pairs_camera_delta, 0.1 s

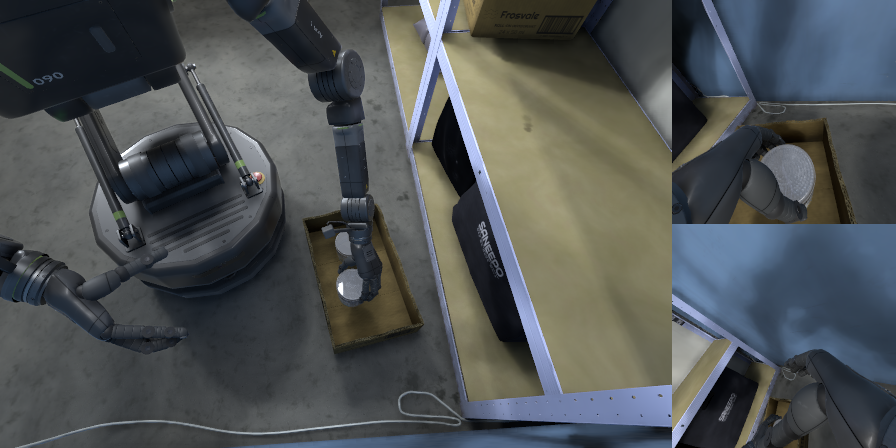R -238 99 484, 84 -19 51, 32 93 -19, 96, tips 15 -12 123, 21 106 124, 4 106 125, -13 107 122, -28 104 102. L 43 165 929, -31 66 69, -59 -70 40, 84, tips 15 2 125, 21 -98 125, 3 -97 125, -12 -92 122, -27 -94 108. Camera 1030, -1 -48 -87

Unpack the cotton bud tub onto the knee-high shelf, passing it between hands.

R: position x=-16 y=+25 z=+47 rotation rx=-4.9 ry=-4.9 rz=-2.1 | L: position x=-27 y=-19 z=-48 rotation rx=+0.1 ry=+2.8 rz=+5.2 grip=-15 thumb thumb_x=+0 thumb_y=-14 thumb_z=+1 index index_x=+0 index_y=+8 index_z=+1 middle middle_x=+0 middle_y=+4 middle_z=+0 ring ring_x=+0 ring_y=-1 ring_z=+0 little little_x=+0 little_y=+0 little_z=+0
